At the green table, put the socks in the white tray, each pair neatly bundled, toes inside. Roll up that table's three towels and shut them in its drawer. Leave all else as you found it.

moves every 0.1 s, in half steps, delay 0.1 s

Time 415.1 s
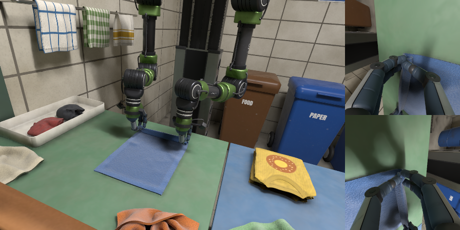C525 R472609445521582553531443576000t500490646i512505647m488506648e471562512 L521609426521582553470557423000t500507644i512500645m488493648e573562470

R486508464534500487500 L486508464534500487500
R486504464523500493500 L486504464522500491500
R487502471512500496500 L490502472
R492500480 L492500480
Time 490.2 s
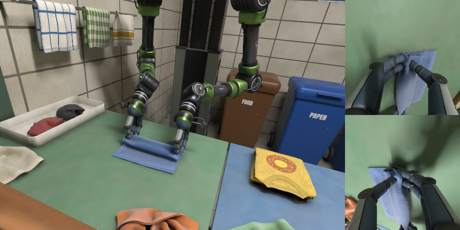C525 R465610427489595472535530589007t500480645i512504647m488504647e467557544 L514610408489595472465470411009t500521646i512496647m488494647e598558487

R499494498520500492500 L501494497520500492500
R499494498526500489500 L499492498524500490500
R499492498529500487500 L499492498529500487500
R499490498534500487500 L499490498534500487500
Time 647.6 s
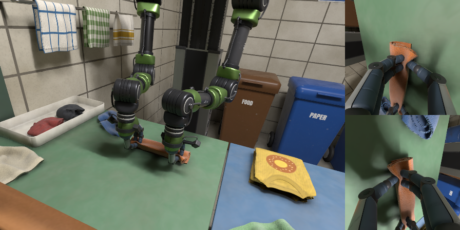C525 R472608414520584550531446578005t500481645i512503647m488502645e470559486 L512608398520584550469554422006t500519645i512495647m488496647e559559452

R458502493489504506500 L461502493490500503500
R444502493488506506500 L447502494487500505500
R434502498488508506500 L433502496487500505500
R427502506488510506500 L423502499489502506500i500509496
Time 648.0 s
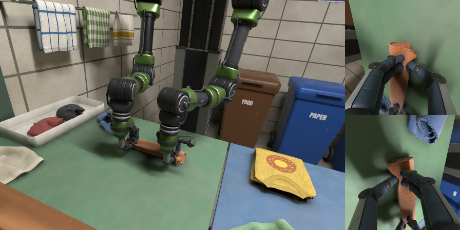C525 R465608413519587545534451580004t500481645i512503647m488502645e468559487 L506609397518587545467549419006t500519645i512496647m488496647e557559451

R422502515489512506500 L419502504491504505500
R418502520491514505500 L415502506491506505500
R418500524493516504500 L413502511491510505500
R418500529493518504500 L412502512493512504500
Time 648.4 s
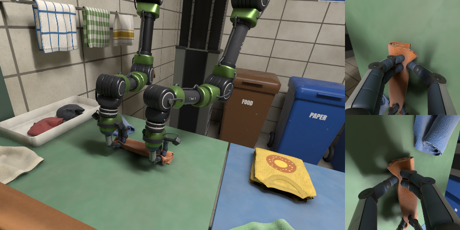C525 R453608414520590539541456580004t500481645i512503647m488502645e466560491 L493609396517590540464544417006t500519645i512496646m488496647e550557449

R420502532493518504500 L413500514493514504500
R422502536494520505500 L413502515493514504500
R425502539496520505500 L415502519495516503500
R428502544496522505500 L413502520495518503500
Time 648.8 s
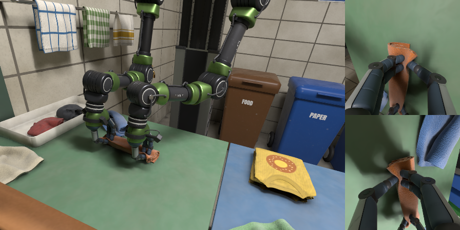C525 R440608418522592533550460577004t500481645i512503647m488502645e465561495 L479609398519592535457540419006t500519645i512496646m488496647e543554447

R430502547496524505500 L414502522495518503500
R431500549496524505500 L414502522496520505500
R434502550496524505500 L416502521496520505500
R435502549496524505500 L417502523496522505500
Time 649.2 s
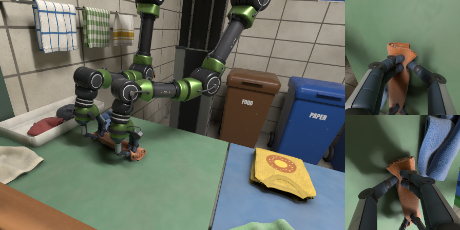C525 R429608425525593528560463571004t500481645i512503647m488502645e465561499 L465609401521593531448537423006t500519645i512496646m488497647e534550445

R437502548497524506500 L417502523494522505500
R440502549497524506500 L418502524494524505500
R444502549497524506500 L422502522496522505500
R450502546497522506500 L428500522496520505500
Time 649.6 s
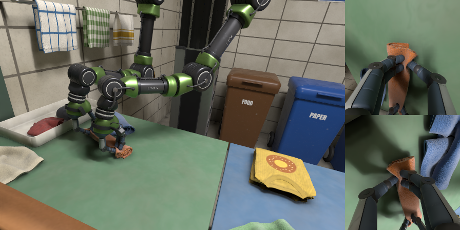C525 R419608433526594523570466563004t500481645i512503647m488502645e465562503 L452609404522594525438534429005t500519645i512496646m488497646e525544444

R459502539497518504500 L442502519497518504500
R470502533497514504500 L455502517497514504500
R481500524 L472502510499510503500
R489500514499506503500 L483502506499506503500
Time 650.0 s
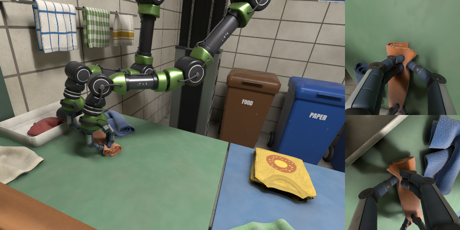C525 R413608438526595518576468556004t500482645i512502647m488502645e466562505 L442609407523595522431532434005t500519645i512496646m488497646e518540444

R496502509
R498502505 L497502504
hold
hold
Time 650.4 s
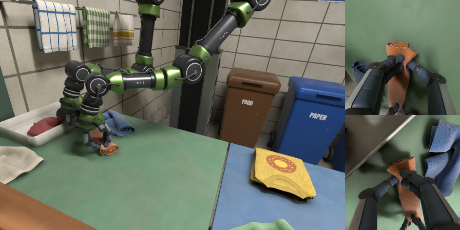C525 R412608439526595517578469555004t500482645i512502646m488502645e466562505 L441609407523595521430531436005t500519645i512496646m488497646e518539444

hold
R496502497m500495498 L496502497
R489502492499500503500t500508497i500497497m500499499 L491502491498500501500t500491497i500504498m500503498
R483498489494500510500t500504500i500507500m500508501 L485498485494500505500t500495499i500495500m500493500
R480490488487500518500t500501500i500513500m500513501 L484494481490500512500t500498500i500489500m500487500
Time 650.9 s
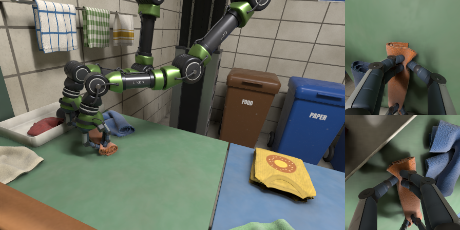C525 R411608439525595517578470555004t500482645i512504646m488503645e465562505 L439609406523595520430530436006t500519645i512495646m488496647e516538443

R487476493482500527500t500500501i500512500m500513501 L489480488483500520500t500499500i500489500m500488500
R496462497478500532500t500499501i500510500m500511501 L497466495479500524500i500491500m500490500
R506448503478500532500i500507500 L505450504477500525500t500501500i500494500m500494500
R512438505478500532500i500503500m500502500 L508442507479500524500m500497500
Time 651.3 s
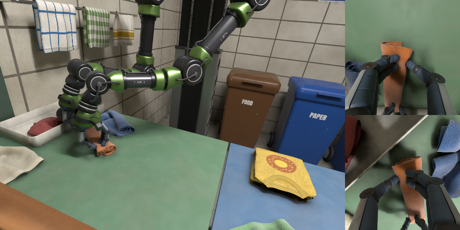C525 R408605437511599508581486557018t500483646i512517646m488517647e470562510 L437606404513598512427517434017t500517645i512483647m488483647e523544447

R511438503481498528500i500499500m500499500 L511442508481500519500i500501500m500501500
R510444497482498523500m500498500 L512448505486500516500m500502500
R506450490485498519500i500498500m500498500 L514454502489498513500
R505452484487498518500 L516458501490496512500
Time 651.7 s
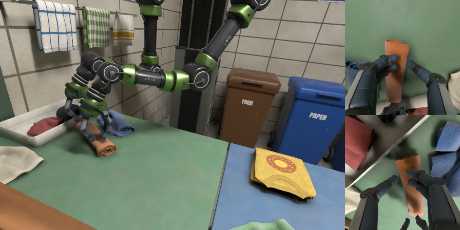C525 R409595437497600497581504558018t500482646i512518646m488518647e475562517 L438597404502600502426502432018t500518645i512483647m488482647e529549451

R503452476487498518500i500499500 L521460498489496510500m500501500
R503454471489498517500 L523460497491494509500
R502456465489498517500 L529462496490492507500
R501458459489496514500 L531464495492492506500
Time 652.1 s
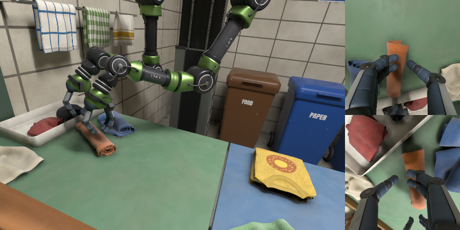C525 R409588433487599490580516558017t500482646i512517646m488517647e475562518 L441590404496600496428494431018t500518645i512483647m488483647e534552453

R499460451489496514500 L535468493492490506500
R497462443490494512500 L536470491494490505500
R496466437492494511500 L539474489496488505500
R495468433493494508500 L543476487496486505500
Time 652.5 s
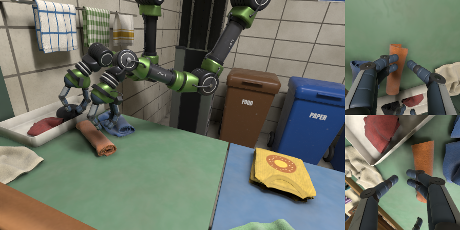C525 R408582425480597485577525559017t500482646i512517646m488517647e472562514 L446585402493599492432489427018t500518645i512483647m488483647e539554455

R494470427495494507500 L545480486497486504500
R493474425496494505500 L545484486496486502500
R494480436 L539488489498488501500
R496486453496496502500 L529492492
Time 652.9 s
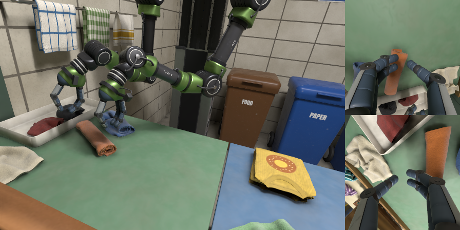C525 R407578413477595481574530561017t500482646i512517646m488517647e467562505 L453582400491599489438486422018t500518645i512483647m488483647e543556456

R498490474 L518496495500494500500
R501494488498498501500
hold
hold
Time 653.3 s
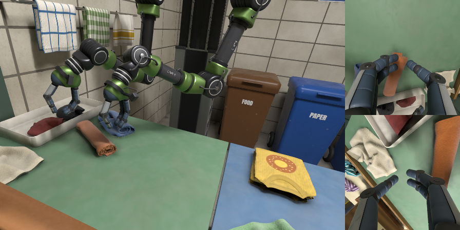C525 R406576408477595480573531561017t500482646i512517646m488517647e466562502 L455582399492599489441486420018t500518645i512483647m488483647e544556456

hold
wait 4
R503498501500502500500t500494499i500505500m500505500 L506498499t500509500i500491500m500491500
R501500497 L510498497t500511500i500489500m500489500
R499502489502506499500 L521498489500496500500m500490500
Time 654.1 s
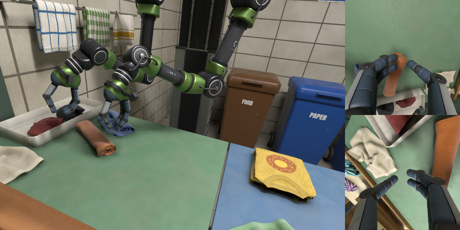C525 R406576408477595480573531561024t500479645i512520646m488520647e466562502 L456582399492599489441486420030t500524645i512477647m488478647e544556456

R496504484504512498500t500498500 L533498481502494499500
R492508475504518495500i500501500m500501500 L550498470502490499500
R488514468503524494500 L565498460504488498500
R483520459504528491500 L579496452504486498500
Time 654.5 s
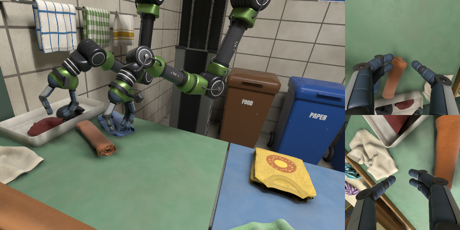C525 R404578404477596484579528555028t500477645i512522646m488522647e464561496 L462582394493599490445487418039t500529645i512472647m488472647e547557455

R482524456504532491500 L586496449504484498500
R481526454506532490500 L590498447504484498500
R481528454506532490500 L591496444503484496500
R481530454506532490500 L592498443504484495500
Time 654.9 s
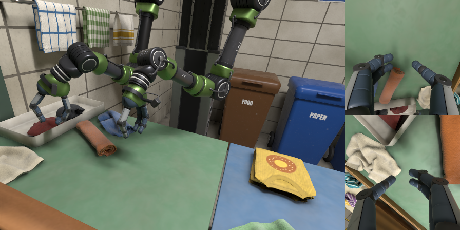C525 R401582397480598491588522541028t500476645i512522646m488522647e460558485 L476581386495599491452490413039t500529645i512472647m488472647e552559455

R481534454503532489500 L592496443504482495500
R481536454503532489500 L592498443504482498500
R482538453503532489500 L591496444504482498500
R482538453503532487500 L591498444504484498500
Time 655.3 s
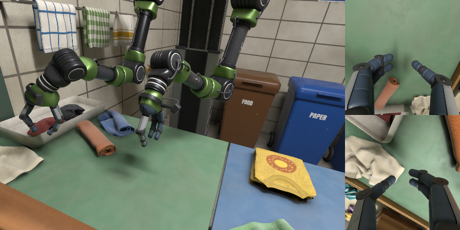C525 R398588389485599496596515525028t500476645i512522646m488522647e455553474 L491581376497600493460493408039t500529645i512472647m488472647e556559453

R481540451503532487500 L592498443505484497500
R479544450502532486500 L592498443505484497500
R478548448502532486500 L592496443504482498500
R479552450500532487500 L591496444504482498500
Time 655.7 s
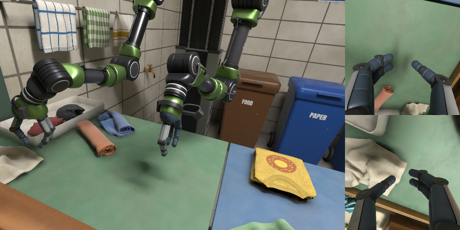C525 R395596381493600500599507508028t500476645i512522646m488522647e450546462 L505581367498600496469496405039t500529645i512472647m488472647e559559451

R482554456500530487500 L591496444504482498500
R485556467499524489500 L587496446504484498500
R490554476498520492500 L583496451504486498500
R495548487499514494500 L569498460504488498500
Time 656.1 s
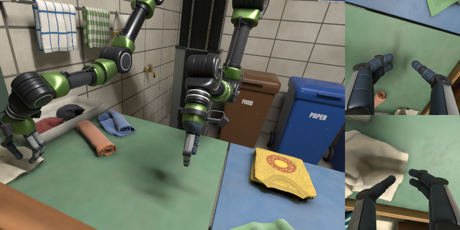C525 R392605374500600500600500493028t500476645i512522646m488522647e444536451 L519580358499600499478498402039t500529645i512472647m488472647e561558447

R499540494 L556498469504490498500
R500528500498504496500 L538498478502492499500
R501516502499502498500 L523498488
L512498494
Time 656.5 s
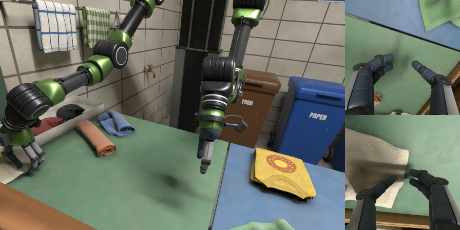C525 R392611373502600500599498489028t500476645i512522646m488522647e442531448 L527580353500600500483500401039t500529645i512472647m488472647e562558444

R501500502
hold
hold
hold
hold
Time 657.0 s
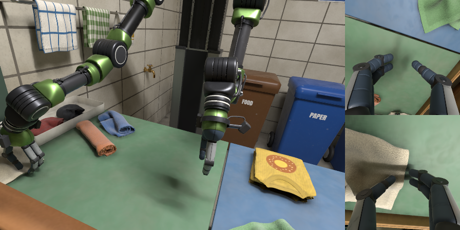C525 R391611373502600500599498489028t500476645i512522646m488522647e442531447 L527580353500600500483500401039t500529645i512472647m488472647e562558444

hold
hold
R500498504
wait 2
R500500504498502501500
R500504504
R498508505499504503500
R497508504
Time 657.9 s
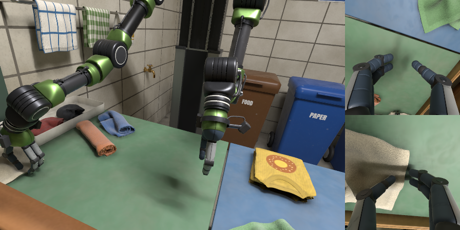C525 R391612373502600500599498488028t500476645i512522646m488522647e442531447 L527580353500600500483500401039t500529645i512472647m488472647e562558444

R499506503501502502500
hold
hold
hold
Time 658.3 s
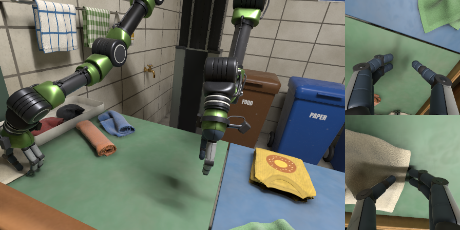C525 R391613373501600500599499487028t500477645i512522646m488522647e442530446 L527580353500600500483500401039t500529645i512472647m488472647e562558444

hold
Rt500504500i500495500m500495500
hold
Rt500504500m500495500
Rt500504500i500495500m500495500
Rt500504500i500495500m500495500
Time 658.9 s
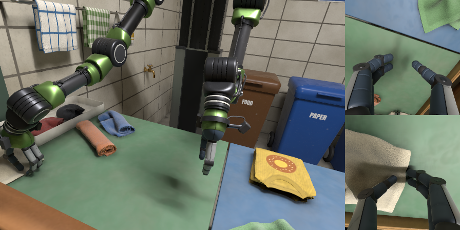C525 R391613373501600500599499487019t500480645i512517647m488517647e442530446 L527580353500600500483500401039t500529645i512472647m488472647e562558444

Rt500504500i500495500m500495500
Rt500504501i500495500m500495500
Rt500504501i500495500m500494500
Rt500504500i500495500m500494500
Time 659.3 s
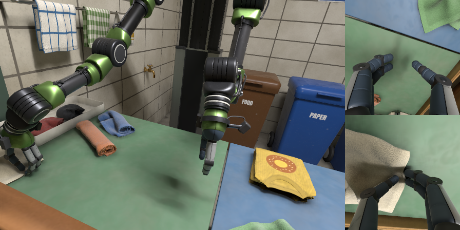C525 R391613373501600500599499487010t500485646i512512647m488512647e442530446 L527580353500600500483500401039t500529645i512472647m488472647e562558444

Rt500506500i500495500m500494500
Rt500506500i500495500m500494500
Ri500495500m500494500
Rt500501500i500494500m500493499
